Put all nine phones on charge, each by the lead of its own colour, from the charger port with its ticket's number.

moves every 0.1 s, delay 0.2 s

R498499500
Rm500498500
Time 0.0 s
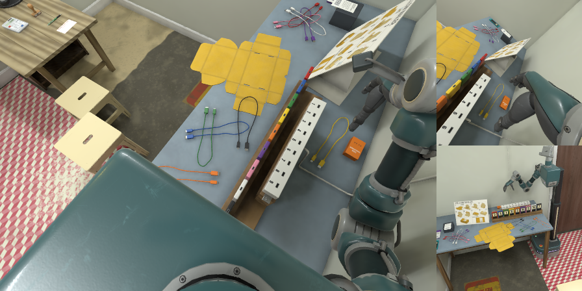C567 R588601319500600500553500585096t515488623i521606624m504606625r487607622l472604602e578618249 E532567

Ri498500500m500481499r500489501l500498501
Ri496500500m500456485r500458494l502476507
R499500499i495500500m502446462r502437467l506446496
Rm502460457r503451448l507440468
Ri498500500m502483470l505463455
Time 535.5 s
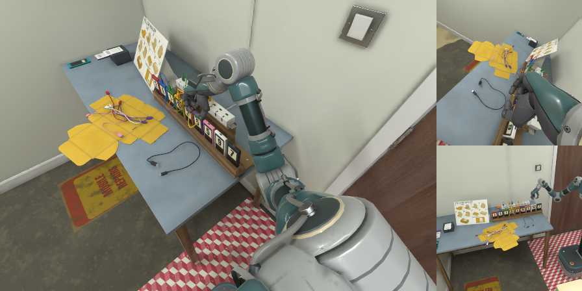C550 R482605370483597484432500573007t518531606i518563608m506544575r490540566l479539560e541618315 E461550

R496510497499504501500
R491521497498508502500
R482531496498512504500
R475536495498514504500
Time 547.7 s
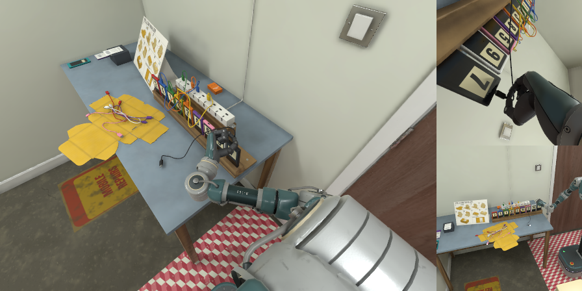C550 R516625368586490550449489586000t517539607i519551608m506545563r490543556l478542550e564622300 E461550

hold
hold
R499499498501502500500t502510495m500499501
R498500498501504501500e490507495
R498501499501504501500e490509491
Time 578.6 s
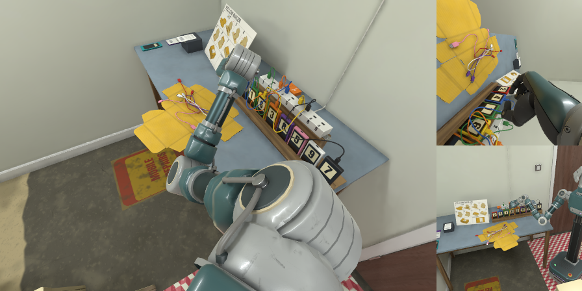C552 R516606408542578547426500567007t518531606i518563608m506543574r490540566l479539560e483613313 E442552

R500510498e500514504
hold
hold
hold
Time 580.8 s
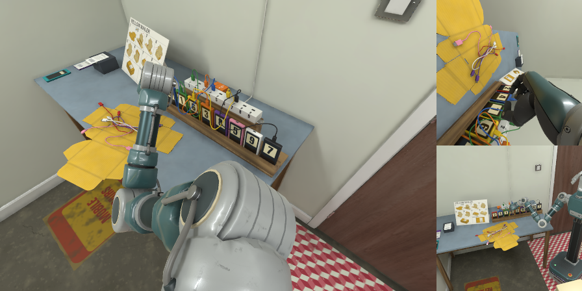C549 R449606399528578556410500544012t517528606i517567608m506543574r490540566l479539560e453613298 E420549

R488509496497534503500t500499500
R486512495497537504500
R482516494496537506500
R479520492496536508500
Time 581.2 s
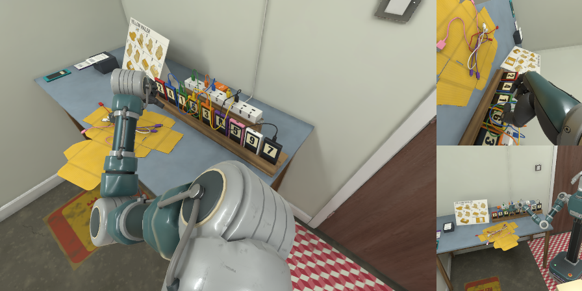C549 R446610398544581539434500575015t517526606i517568608m506543574r490540566l479539560e447610292 E420549

R475525489496534511500
R473528487497532514500
R473529486498529517500
R475529486500528520500
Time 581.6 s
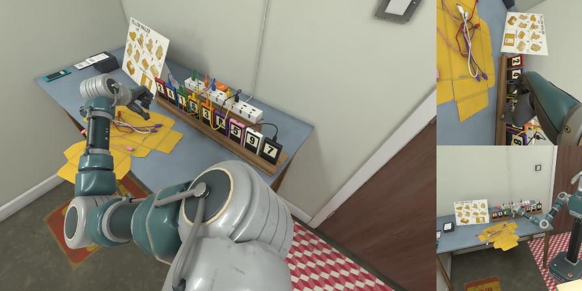C549 R435621392544590507485500599015t517526606i517568608m506543574r490540566l479539560e439601289 E420549

R476528486502526523500
R477526486504524525500e502506490
R480525486507521526500e512521489
R483525488508518526500e521531489
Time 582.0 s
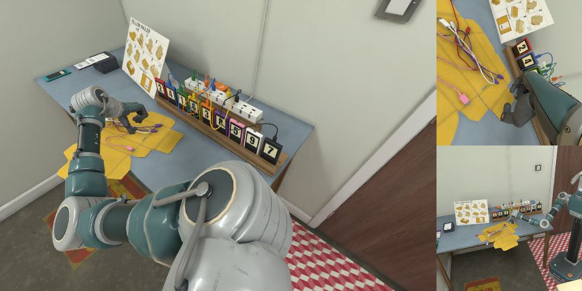C549 R423633387514599497522500598015t517526606i517568608m506543574r490540566l479539560e438601285 E420549

R486526491508513523500e526533491
R488525495508510519500e526530495
R489524498506506513500e523523501
R491522500503503507500e518516506
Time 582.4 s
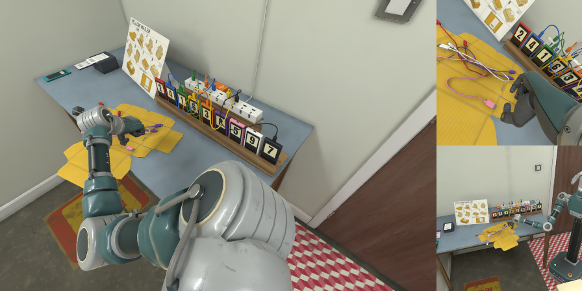C549 R416644384483598509542500591015t517526606i517568608m506543574r490540566l479539560e448613281 E420549

R495513501e510508507
hold
hold
hold
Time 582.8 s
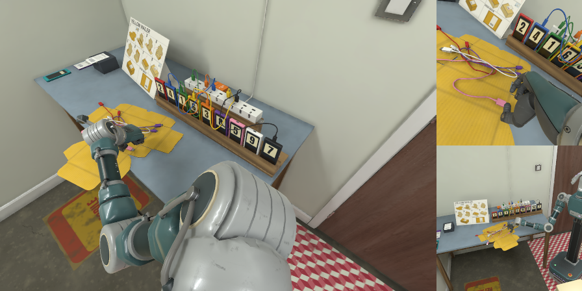C549 R413650384477597512544500590015t517526606i517568608m506543574r490540566l479539560e453618282 E420549

hold
R498506499500499500500
R494513499499498500500
R494518499499498499500
R495518499
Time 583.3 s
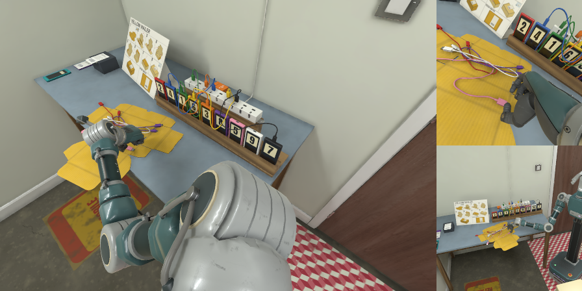C549 R411653384477597511543500590015t517526606i517568608m506543574r490540566l479539560e453618283 E420549

R498516498
R500511499
R502506499
hold
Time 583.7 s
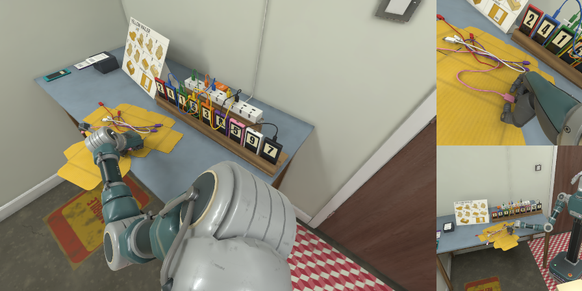C549 R410659384478597510542500591015t517525606i517568608m506543574r490540566l479539560e454619284 E420549

Ri500501500
Rt500503500i500497500
Rt500505500i500495500
hold
Ri501495501
